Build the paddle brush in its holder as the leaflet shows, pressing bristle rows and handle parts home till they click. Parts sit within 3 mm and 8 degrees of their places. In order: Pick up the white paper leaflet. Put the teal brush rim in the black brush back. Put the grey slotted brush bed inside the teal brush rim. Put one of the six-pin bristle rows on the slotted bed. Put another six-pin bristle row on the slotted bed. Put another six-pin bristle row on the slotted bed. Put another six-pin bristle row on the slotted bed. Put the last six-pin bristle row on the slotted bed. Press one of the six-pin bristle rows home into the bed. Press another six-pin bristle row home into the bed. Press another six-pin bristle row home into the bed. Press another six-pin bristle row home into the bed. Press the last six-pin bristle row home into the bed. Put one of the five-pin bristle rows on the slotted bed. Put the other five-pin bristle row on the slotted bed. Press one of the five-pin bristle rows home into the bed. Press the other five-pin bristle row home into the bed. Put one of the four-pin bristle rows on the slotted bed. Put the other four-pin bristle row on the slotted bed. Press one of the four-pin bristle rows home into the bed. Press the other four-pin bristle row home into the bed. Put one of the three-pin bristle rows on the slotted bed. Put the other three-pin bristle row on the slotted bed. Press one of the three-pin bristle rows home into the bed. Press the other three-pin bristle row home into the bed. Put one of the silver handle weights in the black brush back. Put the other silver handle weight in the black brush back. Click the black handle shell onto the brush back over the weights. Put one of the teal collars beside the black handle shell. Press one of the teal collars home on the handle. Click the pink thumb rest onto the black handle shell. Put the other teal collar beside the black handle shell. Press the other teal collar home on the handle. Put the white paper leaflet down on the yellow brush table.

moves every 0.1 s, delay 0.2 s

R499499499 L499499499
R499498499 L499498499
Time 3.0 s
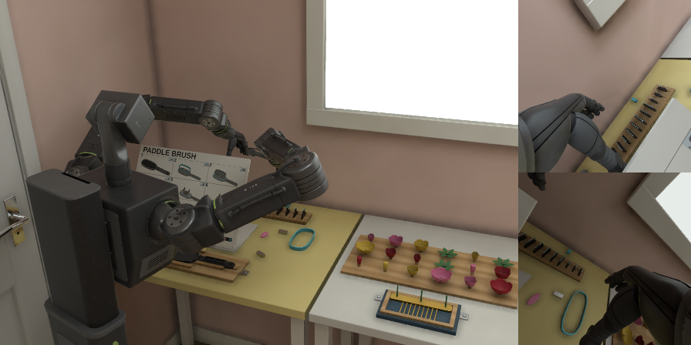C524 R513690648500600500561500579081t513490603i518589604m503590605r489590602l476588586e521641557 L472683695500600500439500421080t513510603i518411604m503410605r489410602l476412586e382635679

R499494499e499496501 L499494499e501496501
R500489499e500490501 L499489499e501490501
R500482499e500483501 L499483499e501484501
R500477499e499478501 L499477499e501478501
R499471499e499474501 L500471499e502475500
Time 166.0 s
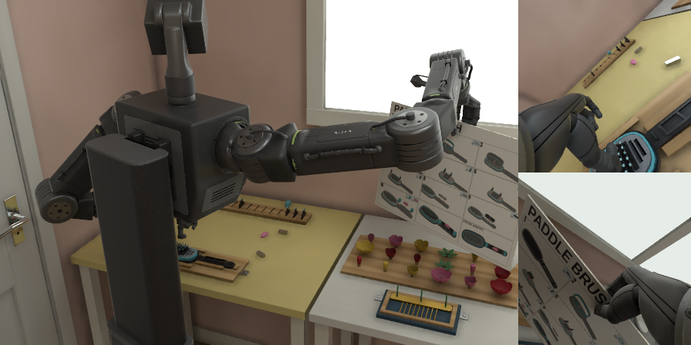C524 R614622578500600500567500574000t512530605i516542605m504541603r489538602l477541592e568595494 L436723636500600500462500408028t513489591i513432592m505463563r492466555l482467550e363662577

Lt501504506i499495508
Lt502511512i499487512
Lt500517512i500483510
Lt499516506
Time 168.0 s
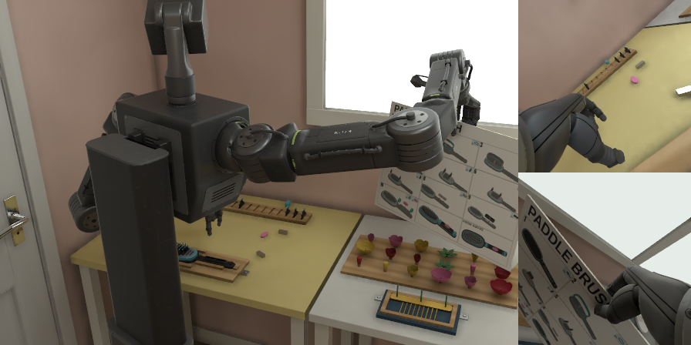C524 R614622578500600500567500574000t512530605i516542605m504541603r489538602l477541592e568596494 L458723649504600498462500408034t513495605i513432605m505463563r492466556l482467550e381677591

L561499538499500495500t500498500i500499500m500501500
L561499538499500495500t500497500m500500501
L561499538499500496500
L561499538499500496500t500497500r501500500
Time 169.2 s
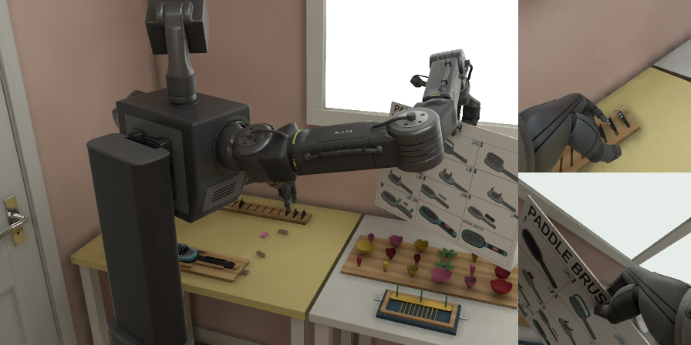C524 R614622578501600500567500574000t512530605i516542605m504541603r489538602l477541592e568595493 L519724687516598492462499408027t513488605i513434605m505463562r492466556l482467550e439673629

hold
hold
hold
hold
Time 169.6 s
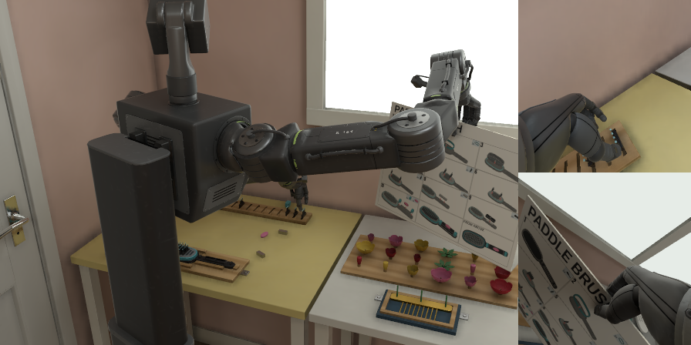C524 R614622578500600500567500574000t512530605i516542605m504541603r489538602l477541592e568595493 L528728692518598492461500408027t513488605i513433605m505463562r491466556l482467550e450666632

hold
hold
hold
hold
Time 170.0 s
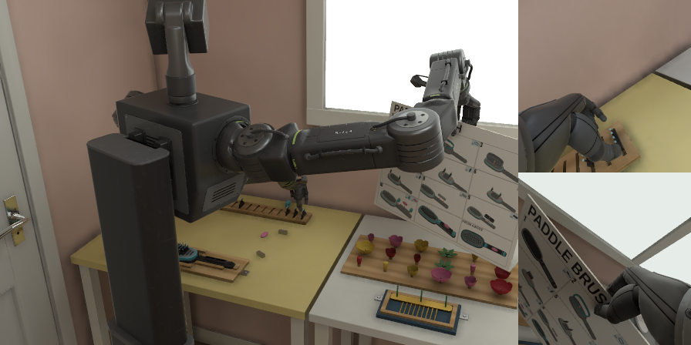C524 R614622578500600500567500574000t512530605i516542605m504541603r489538602l477541592e568595493 L528728692518598492462500408027t513488605i513433605m505463562r491466556l482467550e450666632

hold
hold
L497498499
hold
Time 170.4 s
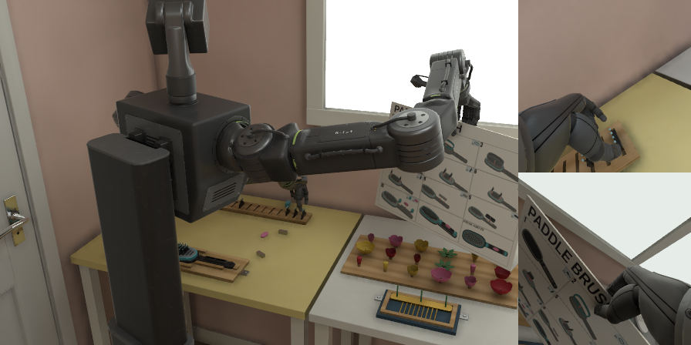C524 R614622578500600500567500574000t512530605i516542605m504541603r489538602l477541592e568595493 L528728692518598492462500408027t513488605i513433605m505463562r491466556l482467550e450666632

hold
L498499500
hold
hold
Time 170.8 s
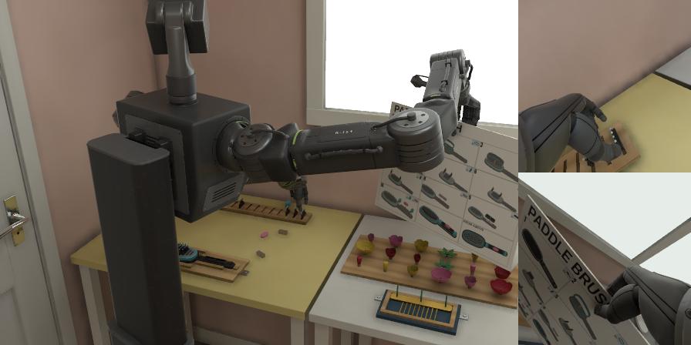C524 R614622578500600500567500574000t512530605i516542605m504541603r489538602l477541592e568595493 L527728692518598493462500408027t513488605i513433605m505463562r491466556l482467550e450666631

hold
L498506499500501500500
L498513498500501501500
L498520498
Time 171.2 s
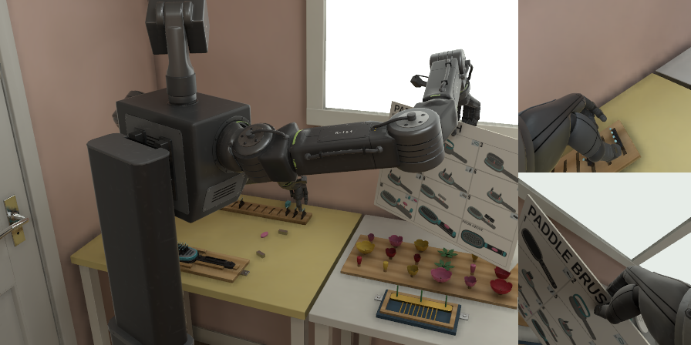C524 R614622578500600500567500574000t512530605i516542605m504541603r489538602l477541592e568595493 L527728692518598492462500408027t513488605i513433605m505463562r491466556l482467550e450666631

L499521499
L499515499
L498508499
hold
